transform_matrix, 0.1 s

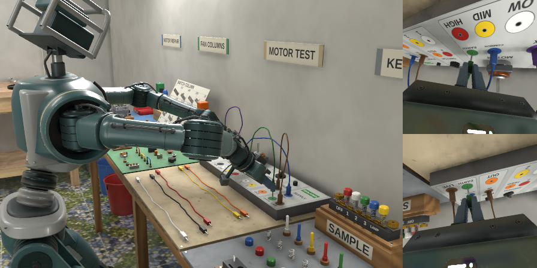R 600 -219 81, 71 1 -70, -1 100 0, 11. L 657 26 81, 62 -35 -71, 50 86 1, 11. Base. Camera -63 -1224 572, 38 89 -26, 92 -40 -1
right matrix: -0.704 -0.013 0.710 0.600 -0.009 1.000 0.009 -0.219 -0.710 0.000 -0.704 0.081; gripper: 0.011
left matrix: -0.605 0.505 0.616 0.657 0.365 0.863 -0.349 0.026 -0.708 0.013 -0.706 0.081; gripper: 0.011
base: 0.000 0.000 0.000

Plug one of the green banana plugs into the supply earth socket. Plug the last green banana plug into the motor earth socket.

right matrix: -0.704 -0.013 0.710 0.600 -0.009 1.000 0.009 -0.220 -0.710 0.000 -0.704 0.075; gripper: 0.000
left matrix: -0.605 0.505 0.616 0.657 0.365 0.863 -0.350 0.026 -0.708 0.013 -0.706 0.076; gripper: 0.000
